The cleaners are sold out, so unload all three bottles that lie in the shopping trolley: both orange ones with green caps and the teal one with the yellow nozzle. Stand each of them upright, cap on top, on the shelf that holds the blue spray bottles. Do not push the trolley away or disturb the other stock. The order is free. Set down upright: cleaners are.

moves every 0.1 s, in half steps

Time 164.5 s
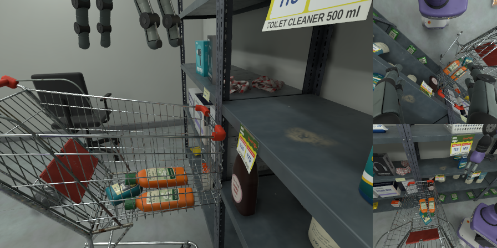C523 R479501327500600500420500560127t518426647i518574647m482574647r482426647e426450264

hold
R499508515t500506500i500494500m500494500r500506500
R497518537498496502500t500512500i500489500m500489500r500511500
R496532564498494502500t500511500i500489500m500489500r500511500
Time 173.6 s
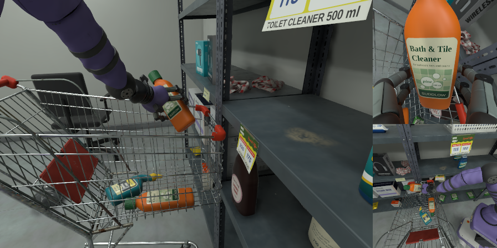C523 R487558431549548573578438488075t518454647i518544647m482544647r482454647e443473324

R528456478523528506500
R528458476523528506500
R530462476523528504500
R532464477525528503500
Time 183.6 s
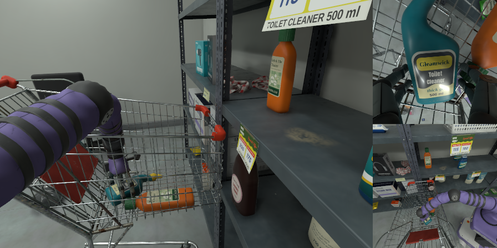C523 R432639414503599488559489420101t518442647i518558647m482558646r482441646e448532354

hold
Rt500504500i500497500m500497500r500504500
Rt500510500i500491500m500491500r500509500
Rt500513500i500488500m500488500r500513500
Rt500509500i500488500m500488500r500513500
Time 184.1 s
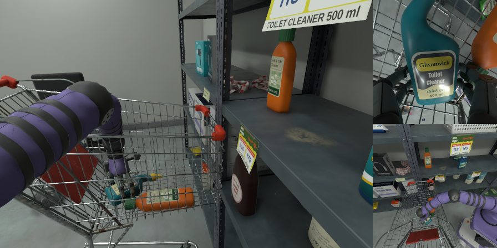C523 R432639414503599488559489420087t518449647i518551646m482551646r482449646e448532354

Rt500495500i500499500m500499500r500501500
Rt500506501i500484500m500483500r500516500
Rt500519499i500468496m500466496r500532496
Rt500530496i500456490m500455490r500546490
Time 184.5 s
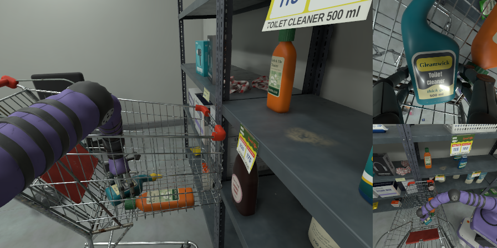C523 R432639414503599488559489420081t518450647i518546647m482547647r482451646e448532354

Rt500528496
hold
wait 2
R502472502
R506442501502500498500e498450492
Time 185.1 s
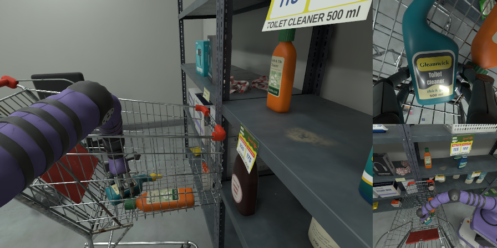C523 R432637414503599488559488420077t518452647i518545647m482546647r482453647e448531354

R520416500508502488500
R534402496510502480500
R549398492513504473500
R557402491514506469500
